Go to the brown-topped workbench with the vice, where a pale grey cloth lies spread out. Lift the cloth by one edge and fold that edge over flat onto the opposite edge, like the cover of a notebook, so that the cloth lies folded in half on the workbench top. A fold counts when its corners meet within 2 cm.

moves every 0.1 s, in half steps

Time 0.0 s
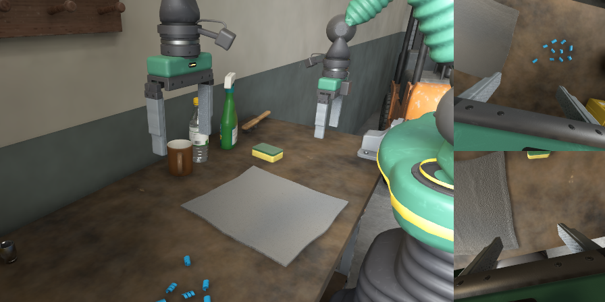C523 R573578467500600500558500582110e629458449 L482556387500600500442500418110e555465371

R502498501500500500460 L504496501500500500460
R497498503500494500460 L503496508500506500460
R489498506500486500460 L503498519500516500460
R477498510500478500460 L503500536500526500460
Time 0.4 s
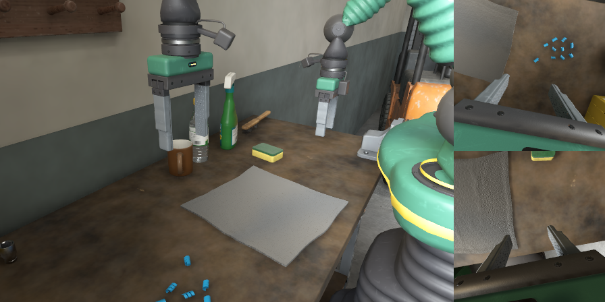C523 R571578467500600500552500585064e628459449 L482556390500600500436500423073e555466371

R464498514500472500472 L502502550500534500464
R458500518500468500500 L501506556500538500500
R456502519499468502500 L503510557500538500500
R457502517499468502500 L504514555499538502500
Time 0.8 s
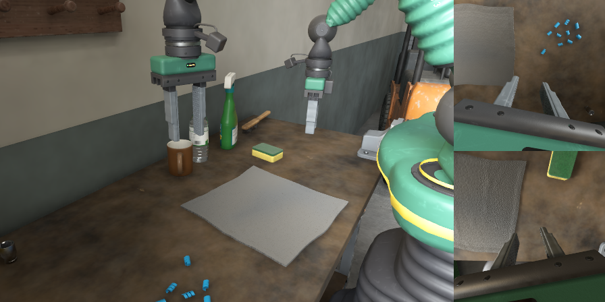C523 R561579471501600500531500595043e621461452 L481558401501600500418500443044e552468374

R457504517499468502500 L504516555501538503500
R457504517501468503500 L505520553502538501500
R458506518502468501500 L503524551500536500500
R458508518502468501500 L504530549500536500500
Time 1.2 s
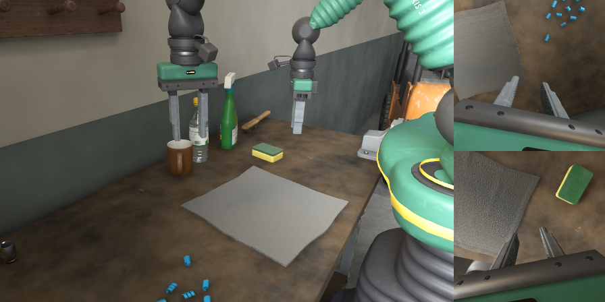C523 R552581474501600500508500600043e613466456 L482564413500600500405500468044e549471378

R457510517499468502500 L503534546500538500500
R457510515499468502500 L503536542502538501500
R459512516500468500500 L503538540502538501500
R462514515502468501500 L504542534502538501500
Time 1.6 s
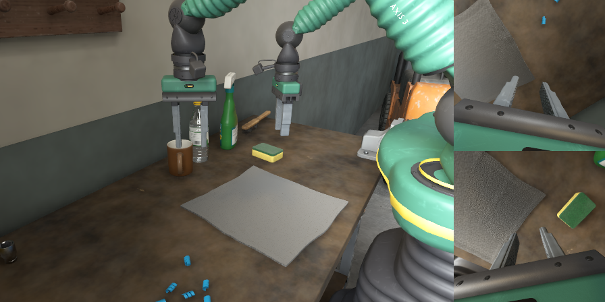C523 R543583478501600500487500599043e606471460 L481571421500600500400500492044e544475382

R462518515501468503500 L503546531499538502500
R462520515499468502500 L504548527499536502500
R464524516499468502500 L504550523500536500500
R466528515501468503500 L503552519502538501500
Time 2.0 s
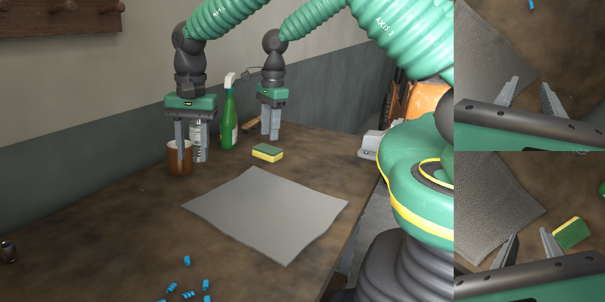C523 R533589481500600500461500592043e599478464 L482584427500600500403501523044e540481385

R470530512501468503500 L502552516502538501500
R475534509500468500500 L502552512502538501500
R479538509500468500500 L503554510500538500500
R484538507501468503500 L502550505499536502500
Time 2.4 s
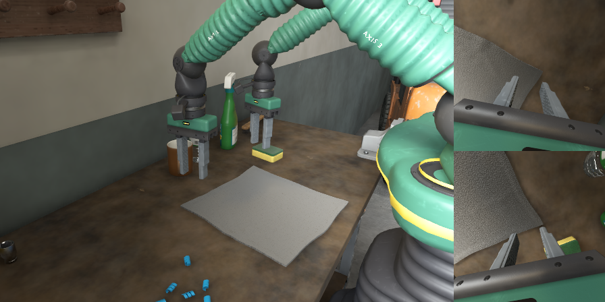C523 R528597483501600500440501580043e593486468 L481596430501600500413501550044e535487386

R492534503501468503500 L503542503501536503500
R497526501499474502500 L504532501502532501500
R500516500499480502500 L504522500500524500500
R503508499500488500500 L503510499500514500500
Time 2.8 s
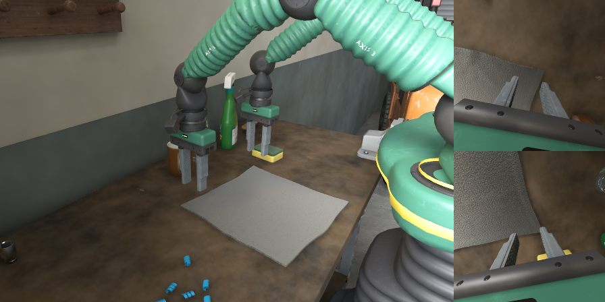C523 R527603483500600499427500568043e591490471 L482603430500600500425500567044e532491387

hold
hold
hold
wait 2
R506494502 L506494500
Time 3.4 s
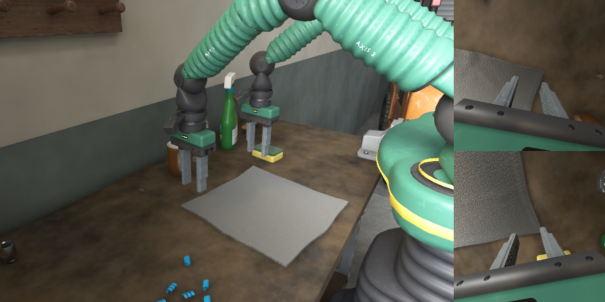C523 R527603483500600500426501567043e591491471 L482603430500600500426500567044e531492386

R506494500
hold
hold
hold
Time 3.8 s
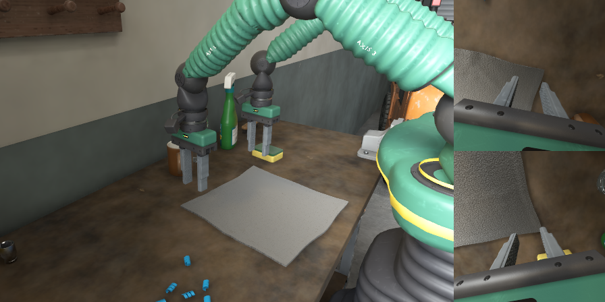C523 R527603483500600500426501567043e591490471 L482603430500600500426500567044e532491386

R501512498 L499510502
R501528498 L497526503
R501542498 L497542501
R501550498502500501500 L497550501499500502500
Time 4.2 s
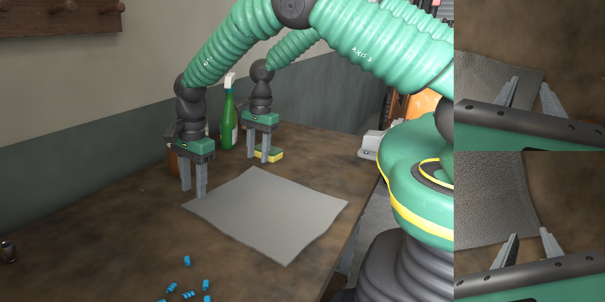C523 R527608483501600500426501567043e589493471 L481608430501600500426500567044e530495388

R501548498 L502548501
R503538499 L504538501
R504526500 L502526501
R504516500 L503516499
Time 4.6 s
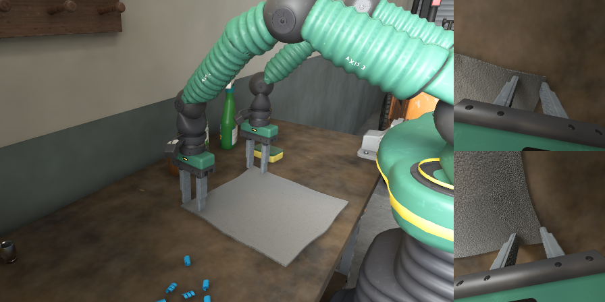C523 R527618483500600500426500567043e586498471 L481618430500600500426500567044e528500390

L503506499
R502500501
hold
hold
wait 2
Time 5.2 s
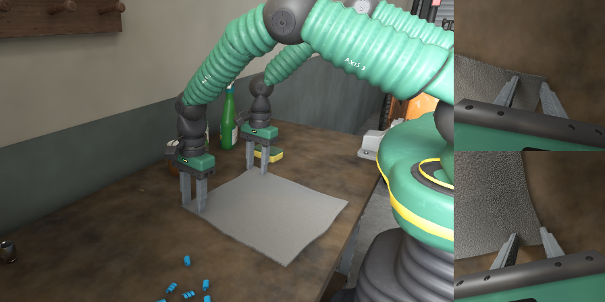C523 R527618483500600500426500567043e586499471 L481618430500600500426500567044e527501390

R503502499 L503502499
R503506499 L503506499
hold
hold
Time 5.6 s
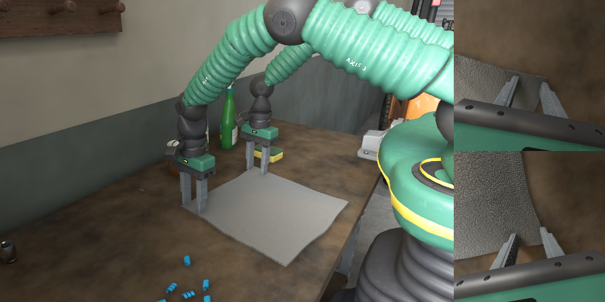C523 R527619483500600500426500567043e586499471 L481619430500600500426500567044e527501390

R506504496500500500490 L506502496500500500490
R509502493500500500490 L511502494500500500490
R513502490500500500490 L512502492500500500490
R512502492500500500490 L510502491500500500490
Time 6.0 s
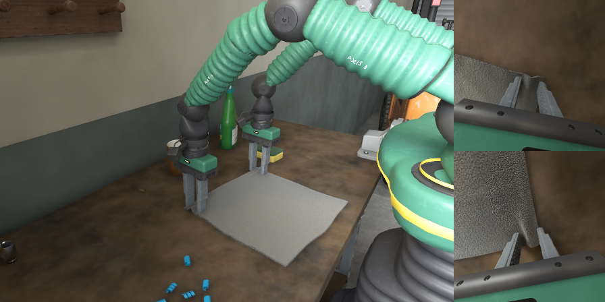C523 R528619482500600500426499567026e586498471 L482619429500600500426500567026e528500389

R512502492500500500490 L511502489500498500490
R512502492500500500490 L510502491500500500490
R512502492500500500490 L510500491500500500490
R509500495500500500493 L509500493500500500493
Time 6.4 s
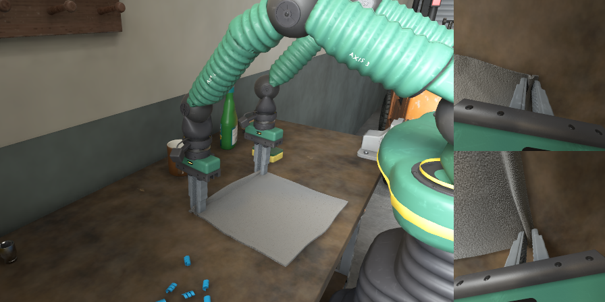C523 R530619480499600501426499567009e587497470 L484619428499600500426499567007e528498388

R506498496500500500493 L506498496
R505496498 L503494497
R505486498 L503484497
R508474497 L505472498
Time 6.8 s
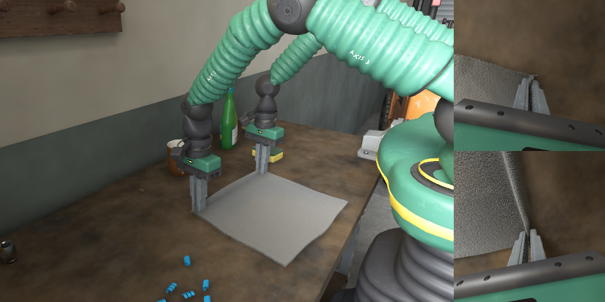C523 R530617480499600501426499567007e587495470 L484617427500600500426500567006e529497388

R512456492 L511454494
R516442487 L519442486500500500505
R529438477 L529436477
R537440467 L537438467
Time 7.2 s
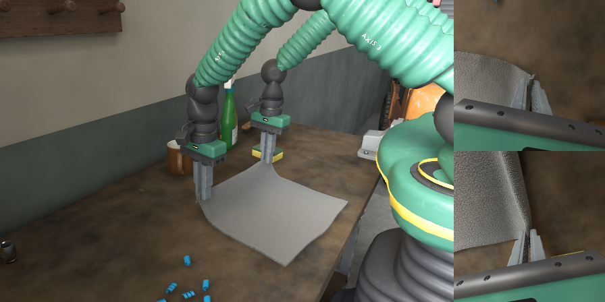C523 R534606476499600501426499567007e592487468 L488605424499600500426499567012e533488384

R544446459 L546446460500500500496
R547456456 L550456455
R543470463 L543468461
R532482474 L531480471
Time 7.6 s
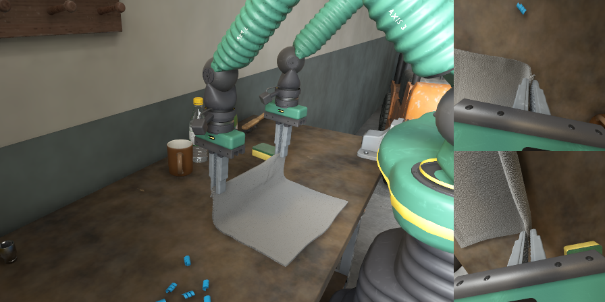C523 R543598468499600501426498567007e600476463 L498597415499600501426499567006e542476378

R517492485 L516492487
R506496496
R502498501499500497500 L502498501
L502498501498500499505
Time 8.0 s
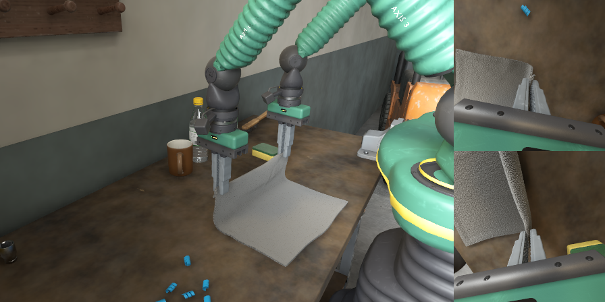C523 R544597467500600500426500567007e601475462 L498597414499600500426499567006e543475377

hold
hold
L503496499500500500496
hold
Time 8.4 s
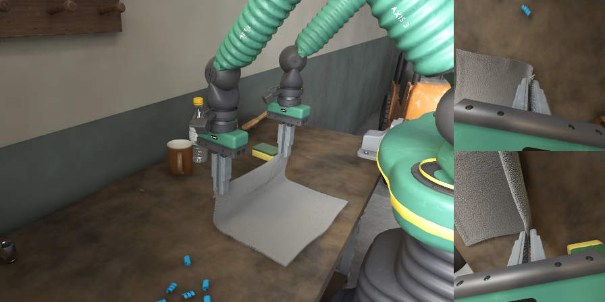C523 R544597467500600500426500567007e601475462 L499597414500600500426500567006e543475377

R502498501
hold
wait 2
R515494489 L515492489
R529492475 L532490474500498500505
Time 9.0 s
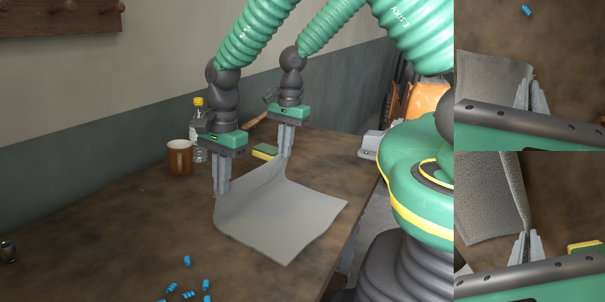C523 R545597466500600500426500567007e602475461 L499597414500600500426500567006e543475377

R547494458 L549492457
R559498448499498502500 L561496445
R563508445 L564506442500500500496
R558518446 L563518445
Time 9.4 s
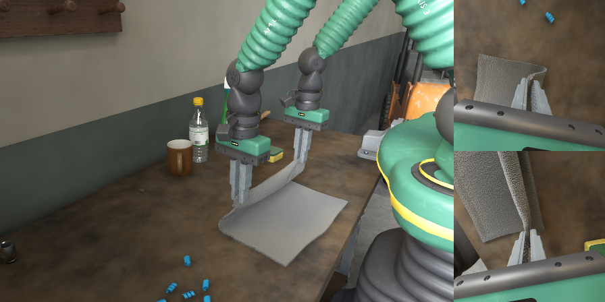C523 R556598456499600500425499567007e607469457 L511597403499600500425499567006e550468372

R551530453 L554532451
R544540459 L547540456501498498500
R537544467498498499500 L537542465
R532542474 L530542473
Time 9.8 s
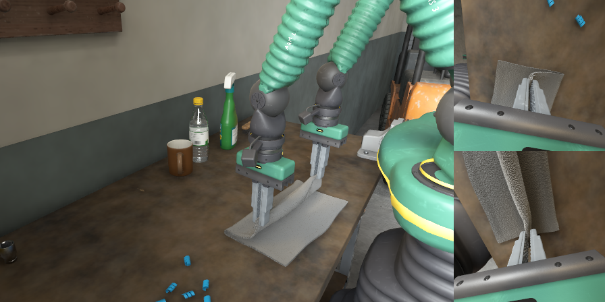C523 R564605448499600500425499566007e605470452 L520604395500600501425500566006e550468370

R526536478 L522538483497500501505
R521530485 L518532488
R515524489 L512522492500500500496
R511516494 L509514495
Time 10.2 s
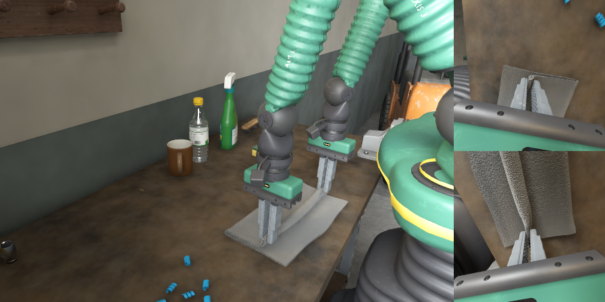C523 R569613444499600500425500566007e600473450 L524613391500600500425500566009e546472373

R507506494 L505506498
hold
hold
hold
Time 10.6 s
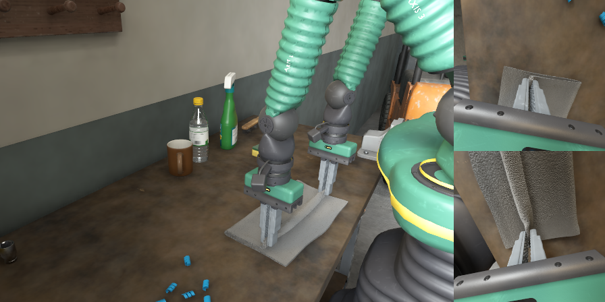C523 R570614443499600500425500566007e600474449 L524614391500600500425500566006e545472374

hold
L502496501500498500505
hold
L503498499500500500497
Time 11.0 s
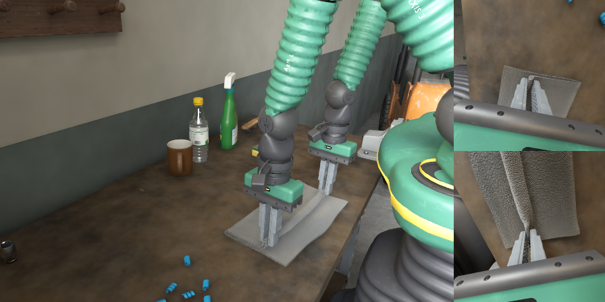C523 R570614443499600500425500566007e600474449 L524614391500600500424500565011e545472374

hold
R504498501500500500523 L503496499499500502520
R504498500 L504496500
R505498498500500500540 L504496500500500500540
